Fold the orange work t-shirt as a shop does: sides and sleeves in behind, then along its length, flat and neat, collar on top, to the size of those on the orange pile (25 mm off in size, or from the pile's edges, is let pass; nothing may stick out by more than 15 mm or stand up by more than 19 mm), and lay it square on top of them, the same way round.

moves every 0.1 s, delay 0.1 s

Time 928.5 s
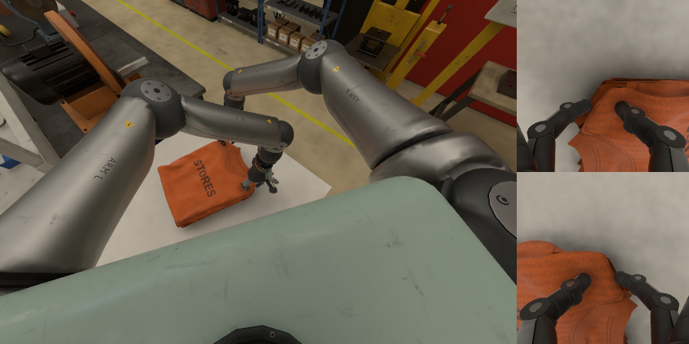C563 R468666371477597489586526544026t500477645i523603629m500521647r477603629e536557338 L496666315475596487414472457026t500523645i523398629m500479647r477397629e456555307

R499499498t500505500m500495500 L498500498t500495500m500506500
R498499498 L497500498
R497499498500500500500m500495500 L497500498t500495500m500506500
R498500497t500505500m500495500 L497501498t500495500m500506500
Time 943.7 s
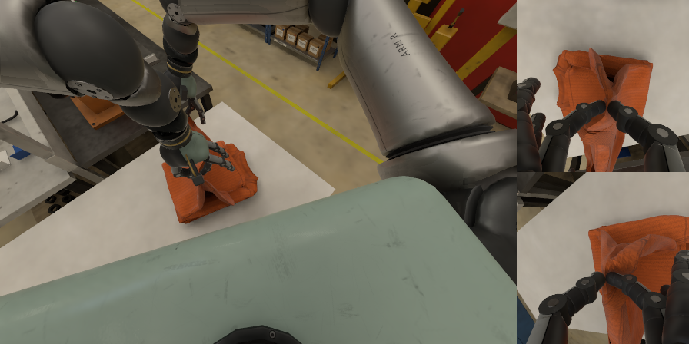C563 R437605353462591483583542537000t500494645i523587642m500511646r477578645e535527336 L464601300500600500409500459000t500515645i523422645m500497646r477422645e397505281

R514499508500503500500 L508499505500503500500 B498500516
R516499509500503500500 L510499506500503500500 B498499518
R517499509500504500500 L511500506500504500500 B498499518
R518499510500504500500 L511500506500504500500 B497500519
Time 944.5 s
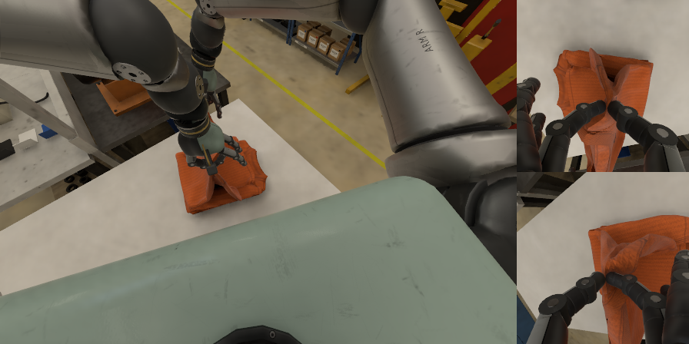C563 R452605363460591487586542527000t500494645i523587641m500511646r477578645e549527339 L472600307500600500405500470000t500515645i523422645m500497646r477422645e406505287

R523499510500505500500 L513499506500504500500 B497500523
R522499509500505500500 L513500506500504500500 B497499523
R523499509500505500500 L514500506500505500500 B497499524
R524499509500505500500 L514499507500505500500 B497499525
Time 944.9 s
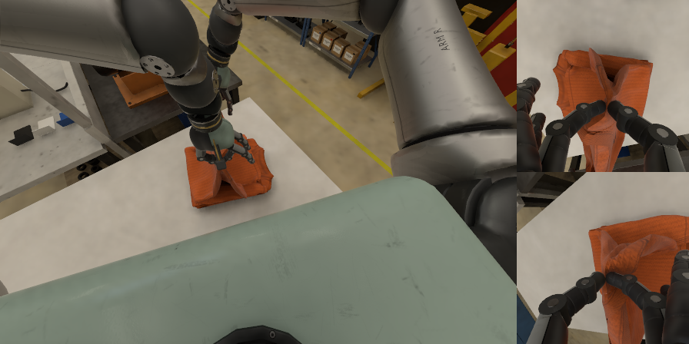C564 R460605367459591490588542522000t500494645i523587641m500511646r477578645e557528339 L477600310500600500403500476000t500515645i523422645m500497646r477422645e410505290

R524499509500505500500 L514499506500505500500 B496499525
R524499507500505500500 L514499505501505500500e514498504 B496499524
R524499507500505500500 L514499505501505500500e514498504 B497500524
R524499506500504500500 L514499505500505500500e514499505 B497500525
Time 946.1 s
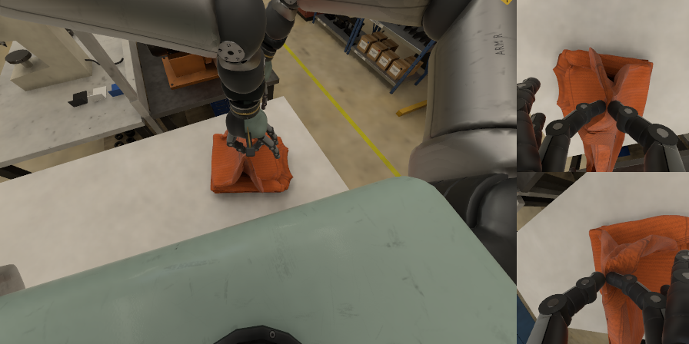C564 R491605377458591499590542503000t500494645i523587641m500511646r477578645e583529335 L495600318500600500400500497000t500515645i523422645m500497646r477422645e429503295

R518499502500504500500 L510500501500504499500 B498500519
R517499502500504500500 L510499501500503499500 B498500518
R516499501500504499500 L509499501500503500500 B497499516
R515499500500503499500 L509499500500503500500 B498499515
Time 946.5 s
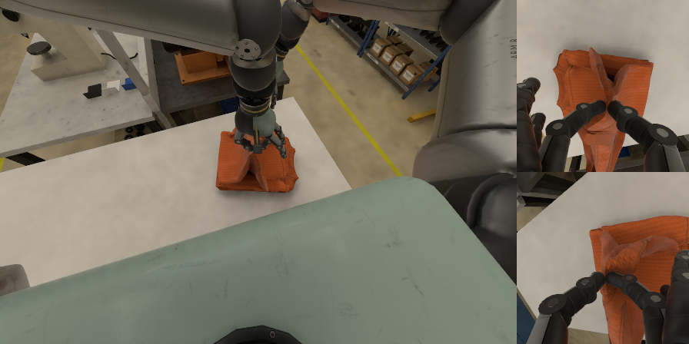C564 R500605379458591502590543497000t500494645i523587641m500511646r477578645e591530332 L501600320500600500400500503000t500515645i523422645m500497646r477422645e434504296

R514499500500502500500 L508499500501503500500 B498500514
R512499500500502500500 L507499500501503500500 B498500513
R510499500500502500500 L505499500500502500500 B498500511
R509499500500502500500 L505499500500502500500 B499500510
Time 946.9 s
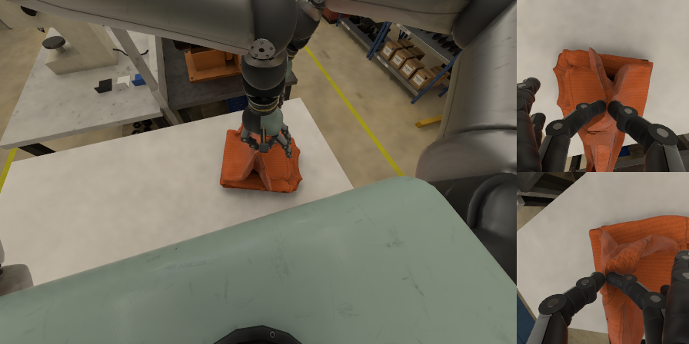C564 R505605379458591503590542494000t500494645i523587641m500511646r477578645e594530330 L504600320500600500400500507000t500515645i523422645m500497646r477422645e437504296

R508499500500502500500 L505499500 B499500508
R506499499 L503499499500501500500 B499499506
R505499498500501500500 L502499499 B499499505
R503499498 L502499499 B500500504
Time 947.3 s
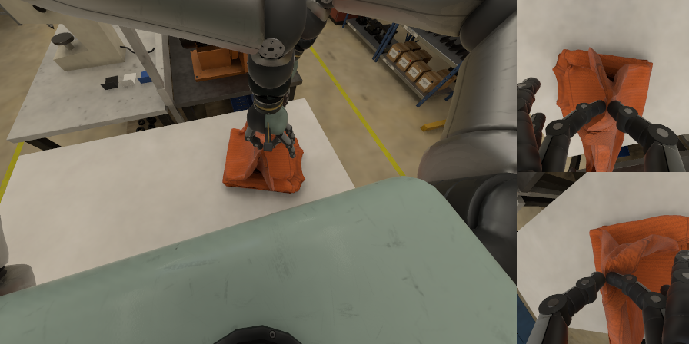C564 R510605380458591504590542491000t500494645i523587641m500511646r477578645e597531329 L506600321500600500400500510000t500515645i523422645m500497646r477422645e440504296

hold
R499499499
hold
L500500498500501500500
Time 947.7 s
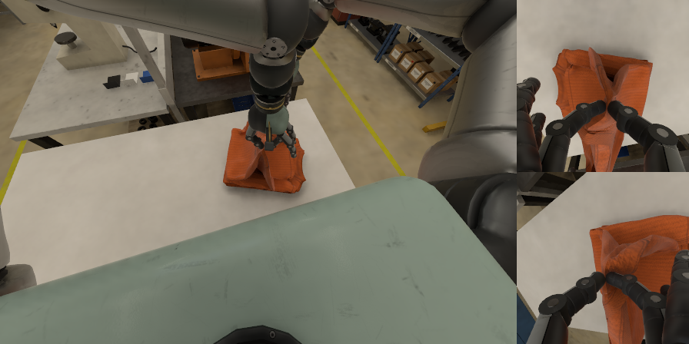C564 R510605380458591504590542491000t500494645i523587641m500511646r477578645e597531329 L506600321500600500400500509000t500515645i523422645m500497646r477422645e440504297

hold
hold
hold
L498499498
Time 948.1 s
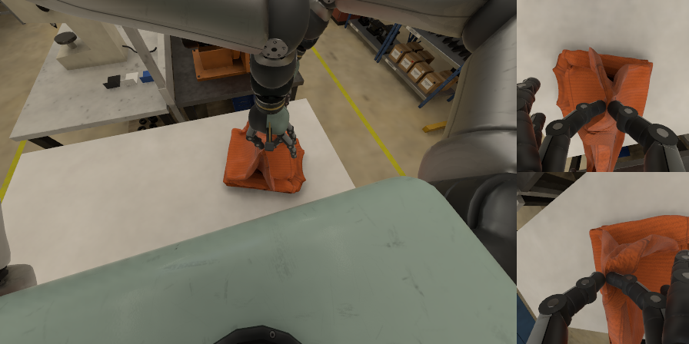C564 R510605380458591504590542491000t500494645i523587641m500511646r477578645e597531329 L507600321500600500401500510000t500515645i523422645m500497646r477422645e440504297

hold
hold
hold
hold
B501502500
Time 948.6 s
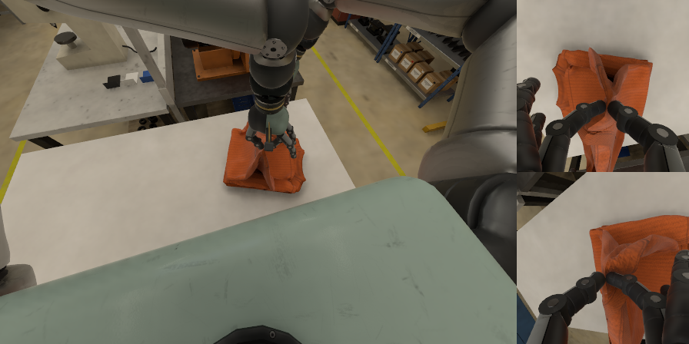C564 R510605380458591504590542491000t500494645i523587641m500511646r477578645e598531329 L506600321500600500401500510000t500515645i523422645m500497646r477422645e440504297

B504509500
B508519500
B512529500
B516538500
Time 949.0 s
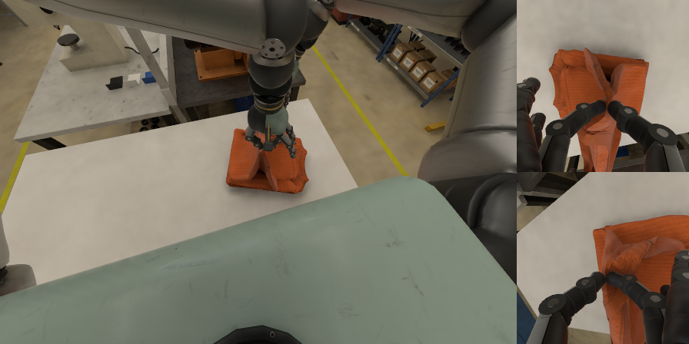C563 R509605380457590504590543491000t500494645i523587641m500511646r477578645e595531329 L505600321499600500401499510000t500515645i523422645m500497646r477422645e437504297

B519547500
B522554500
B524559501
B524560501
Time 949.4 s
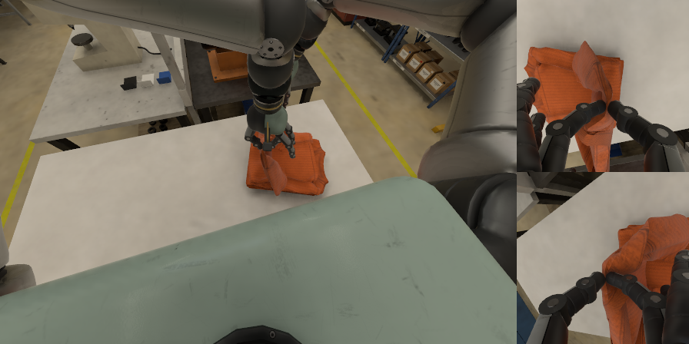C563 R509605380458591504590542491000t500494645i523587641m500511646r477578645e600531329 L506600321500600500401500510000t500515645i523422645m500497646r477422645e442504296

B525561500
B525559500
B524557500
B522553500
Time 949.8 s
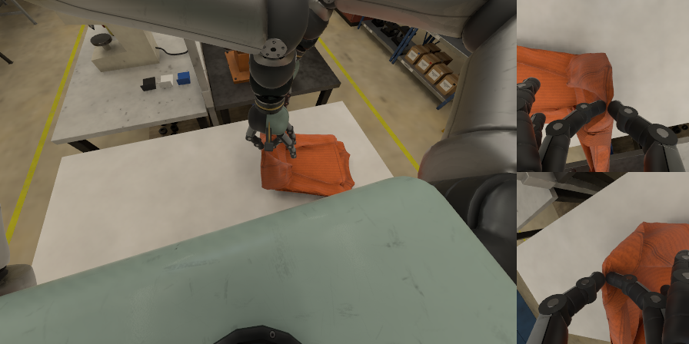C564 R510605380458591504590542491000t500494645i523587641m500511646r477578645e598531329 L507600321500600500401500510000t500515645i523422645m500497646r477422645e440504297

B518545500
B515538501
B512528500
B508519500
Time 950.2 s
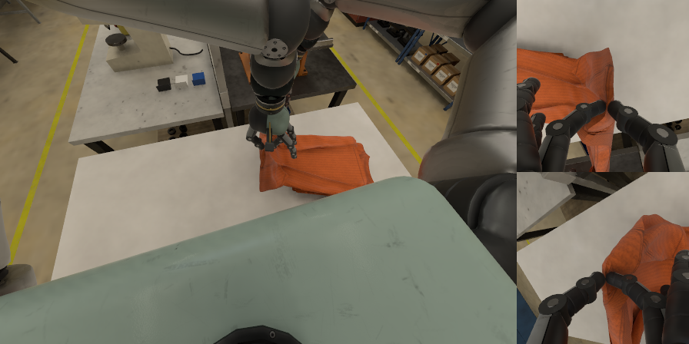C564 R511605380458591504590542491000t500494645i523587641m500511646r477578645e601531328 L507600321500600500401500510000t500515645i523422645m500497646r477422645e444504296

hold
hold
hold
hold
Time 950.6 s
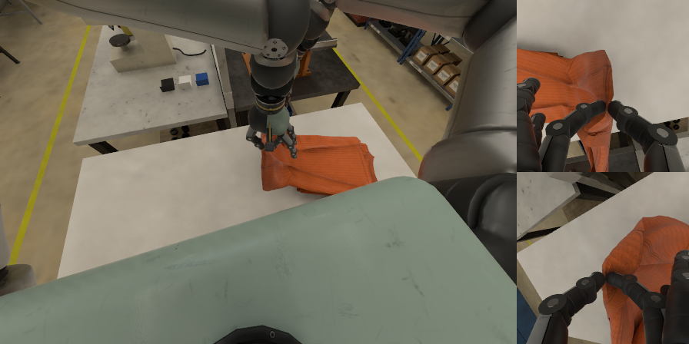C564 R510605380458591504590542491000t500494645i523587641m500511646r477578645e598531328 L507600321500600500401500510000t500515645i523422645m500497646r477422645e440504297

hold
hold
hold
hold
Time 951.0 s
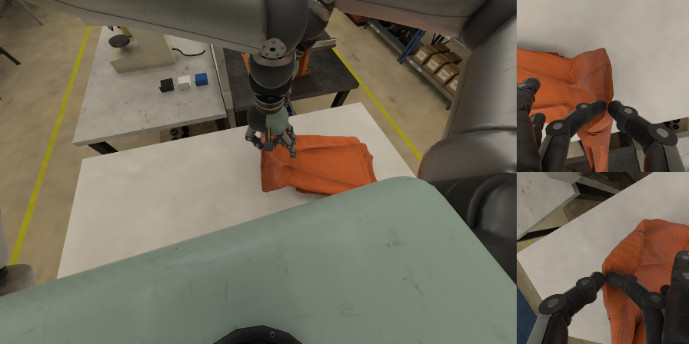C564 R510605380458591504590542491000t500494645i523587641m500511646r477578645e597531329 L506600321500600500401500510000t500515645i523422645m500497646r477422645e440504297

hold
hold
hold
hold
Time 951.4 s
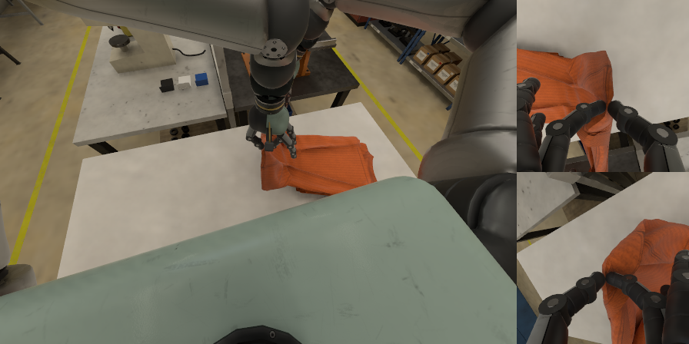C564 R510605380458591504590542491000t500494645i523587641m500511646r477578645e597531329 L506600321500600500401500510000t500515645i523422645m500497646r477422645e440504297

hold
hold
hold
hold
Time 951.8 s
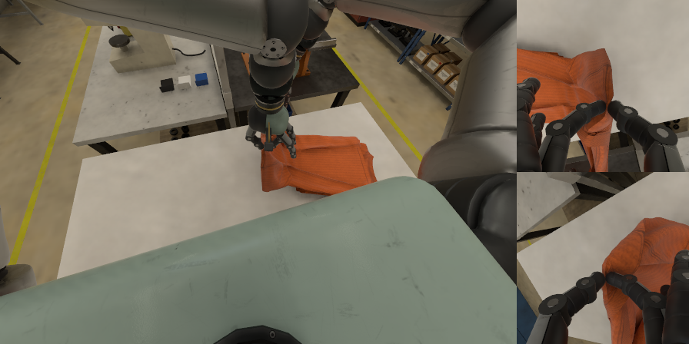C564 R510605380458591504590542491000t500494645i523587641m500511646r477578645e598531329 L506600321500600500401500510000t500515645i523422645m500497646r477422645e440504297

hold
hold
hold
hold
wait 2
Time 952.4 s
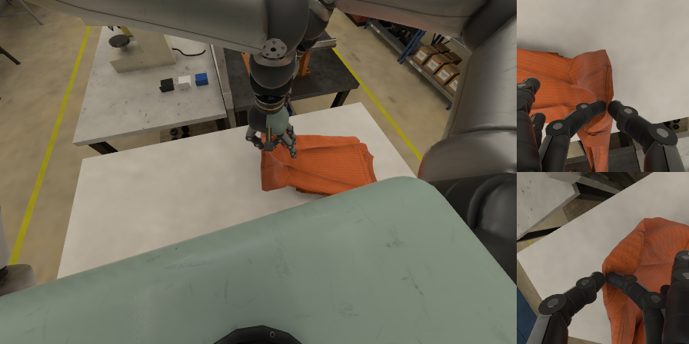C564 R510605380458591504590542491000t500494645i523587641m500511646r477578645e598531329 L506600321500600500401500510000t500515645i523422645m500497646r477422645e440504297

R495503498500500499500 L493503499500500499500
R490508498500500497500 L486507500500500497500
R486511498500500496500 L481509501500500496500
R484511499500500496500 L480510502500500496500
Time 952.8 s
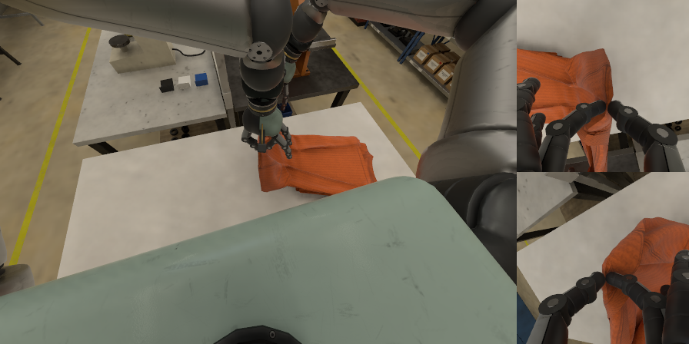C563 R507608380460592504591540491000t500494645i523587641m500511646r477578645e594531330 L503603321502600500401502510000t500515645i523422645m500497646r477422645e435505297

R485512498500500496500 L481512501500500496500
R487513498500501496500 L481512501500500497500
R487515498500501496500 L481513501500500496500
R485515499500500496500 L481514501499500496500
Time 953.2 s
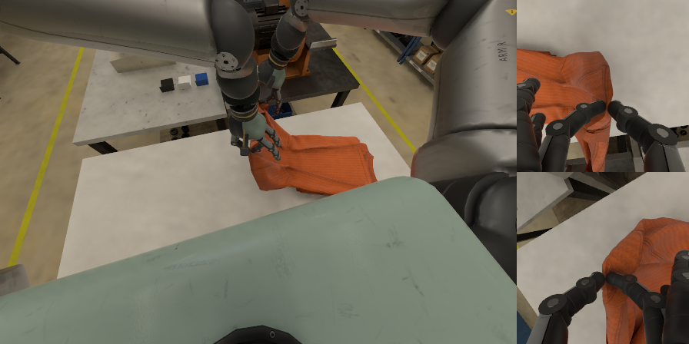C564 R502614380466594503593534490000t500494645i523587641m500511646r477578645e588532334 L495608322508600499401508510000t500515645i523422645m500497646r477422645e426509298

R483516499500500496500 L479516501499500495500
R483517499500500496500 L479517501500500495500
R483518499500500496500 L479519501500500496500e476512496
R482517499500500496500 L480520501500500496500
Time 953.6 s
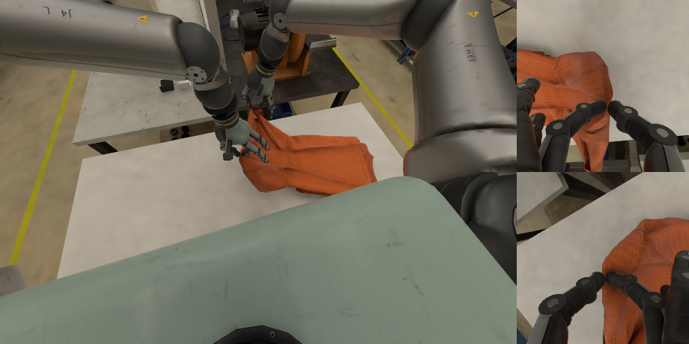C564 R495622380472596503595528490000t500494645i523587641m500511646r477578645e578534337 L487616323515599498402515510000t500515645i523422645m500497646r477422645e414516297

R483519499500500495500 L481522501500500496500
R483519500500500495500 L481522501500500496500
R484520500500500496500 L481523500500500496500
R485520501500500496500 L482524500500500496500
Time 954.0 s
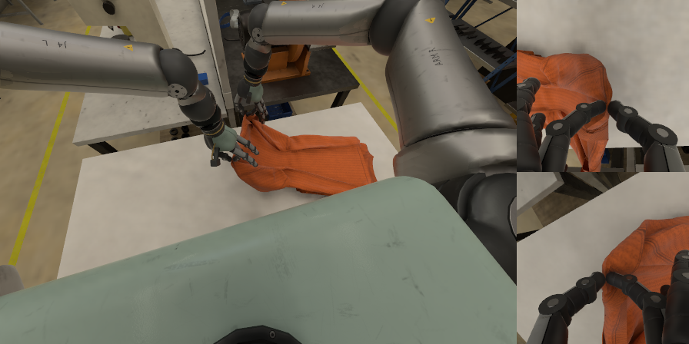C564 R488631380479598502597521490000t500494645i523587641m500511646r477578645e565537340 L479626325521598498403521510000t500515645i523422645m500496646r477422645e405522295

R487521501500500496500 L484525500500500496500
R489522500500500496500 L486526500500500496500
R490522500500500496500 L487526499500500496500e488518496
R491523500500500496500 L489526499500500497500
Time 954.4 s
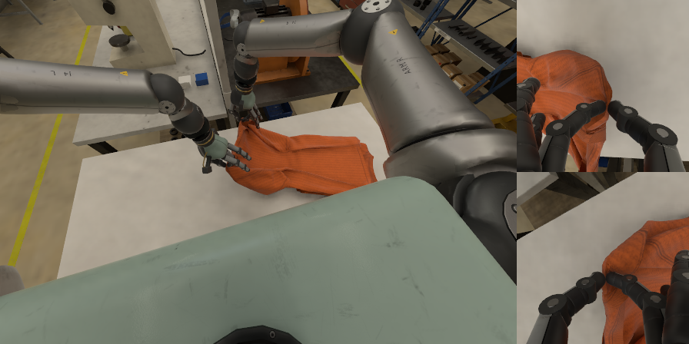C564 R483640381485599501598516490000t500494645i523587641m500511646r477578645e554542341 L472637325527596497404527510000t500515645i523422645m500496646r477422645e397531293

R492523501500501496500 L490526499500500497500
R493524501500501496500 L491527499500499497500
R493524501500500496500 L491527499500499497500
R493523500500500497500 L492526498500500498500
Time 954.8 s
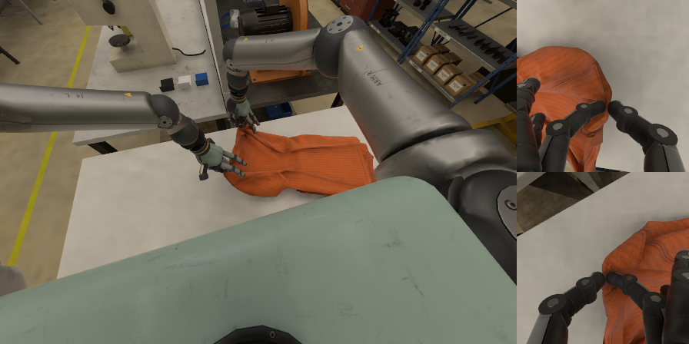C564 R480651382491600500599509489000t500494645i523587641m500511646r477578645e542548340 L468649325531595497405531510000t500515645i523422645m500496646r477422645e393539292

R494521500501500497500 L493525499500500498500
R495520500501500496500 L494524499500500497500e498516499
R495520500500500496500 L494523499500500496500
R495518500500500496500 L494521499500500496500
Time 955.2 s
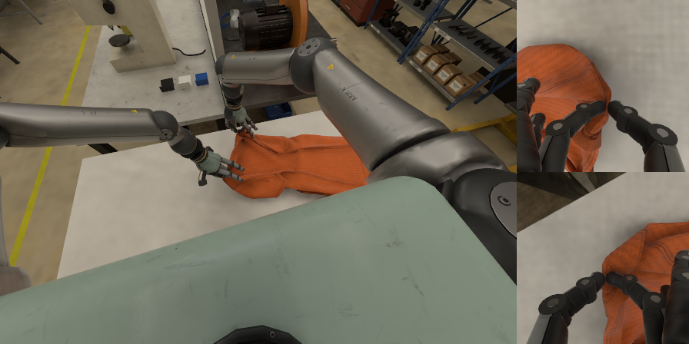C564 R477662383497600500599503489000t500494645i523587641m500511646r477578645e528557335 L464661325536593496407536510000t500515645i523422645m500496646r477422645e391548290

R496517500500500496500 L494520498500500496500
R496517499500500497500 L495519499500500497500
R496515499500500497500 L496518499500500497500
R497512499500500497500 L497515499500500497500
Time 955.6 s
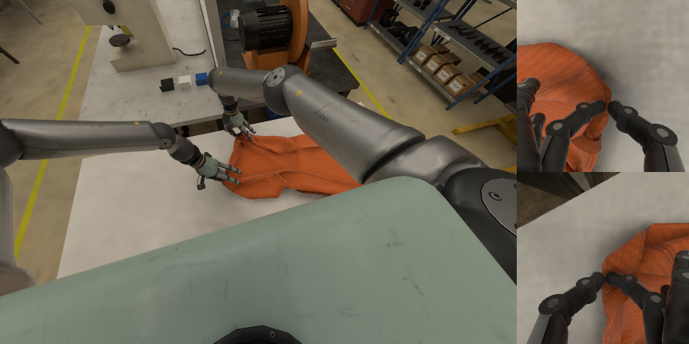C564 R475669384501600499599499489000t500494645i523587641m500511646r477578645e518564330 L463669325540592496409540510000t500515645i523422645m500496646r477422645e390554289

R497505498e484514485 L498509499
Re498502498
hold
hold
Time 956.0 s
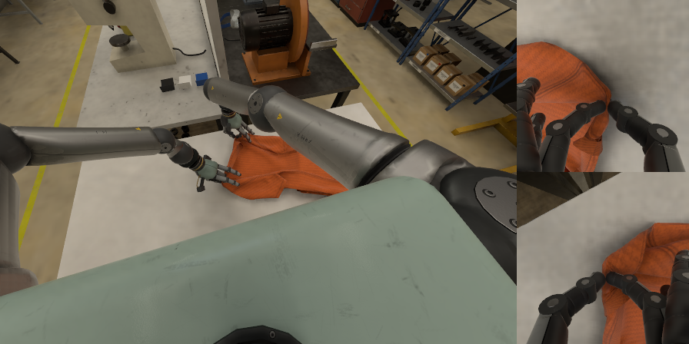C563 R474672384504600499599496490000t500494645i523587641m500511646r477578645e509571323 L462673325542591496410542510000t500515645i523422645m500496646r477422645e390557288

hold
hold
R502498496
R503497496 L500499500
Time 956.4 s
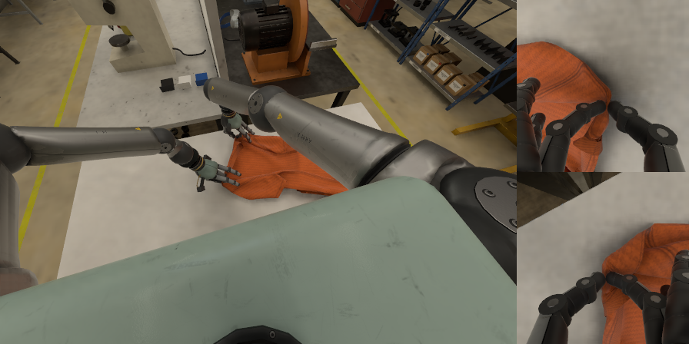C564 R474672384504600499599496490000t500494645i523587641m500511646r477578645e509571323 L462673325542591496410542510000t500515645i523422645m500496646r477422645e389557288

hold
hold
hold
hold
Ri500503498 L498500499m500512494
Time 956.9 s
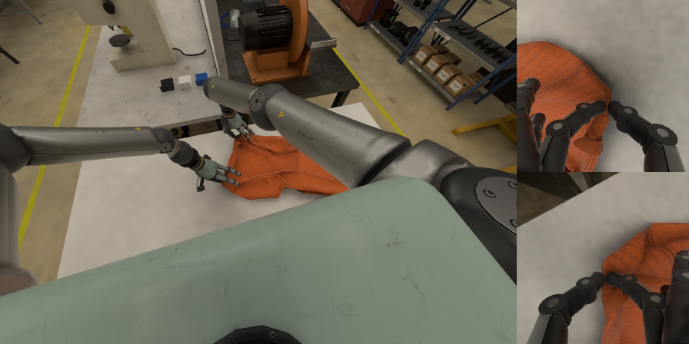C564 R474672384504600499599496490000t500494645i523587641m500511646r477578645e510570323 L461673325542591496410542510000t500515645i523422645m500496646r477422645e389557288

Rt500509494i500504497m500481491r500506497 L496500500t500497498i500494497m500504496r500493497
R503497497t500491499i500508494m500501498r500514492 L495500500t500507500i500483491m500488500r500486492
Rt500478500i500513490m500515500r500523485 L495500500t500514500i500482489m500477500r500477485
R502497497t500476500i500513490m500519500 L495501499t500516501i500485490m500476501r500483488
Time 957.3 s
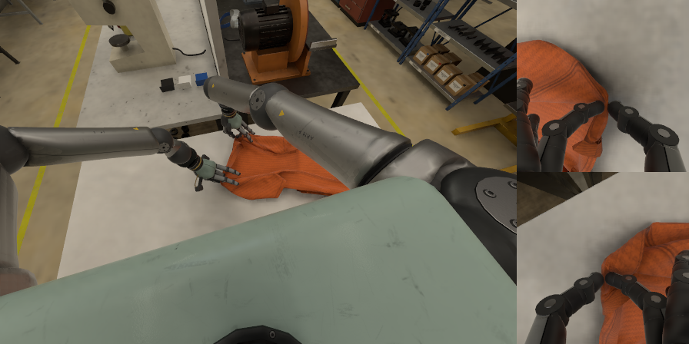C564 R474671384504600499599496490002t500490644i523589640m500510645r477586641e510570324 L460673325542591496410542510007t500517644i523411640m500492645r477413641e389557288

R502497497m500517501 L495501500t500511501m500484501r500488491
Rt500491500i500507494m500507501r500505496 L495500500i500494495
R504496497t500497500 L495499500t500502500m500498500
R506490497501500502500i500504496 L497497500e498503498
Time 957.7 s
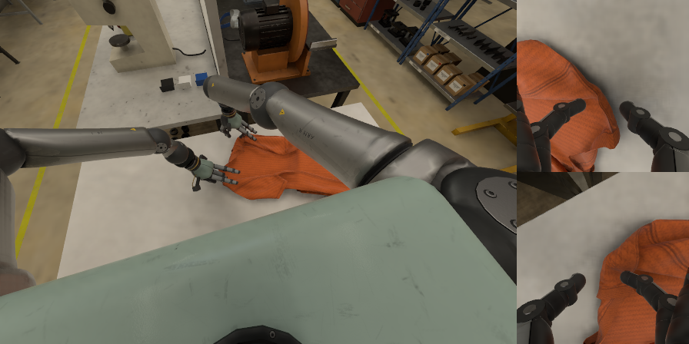C564 R474671384504600499599496490040t500470645i523599632m500528647r477602630e510569324 L457674325542591496410542510039t500529645i523403634m500472647r477398629e388557287

R507480497501500505500 L499495500500500501500i500496496e499504499
R510474497500500505500i500503497 L500493500500500502500e500500500
R514474497500500504500i500503498 L501491500500500502500
R519477495 L500491500500500502500i500493494
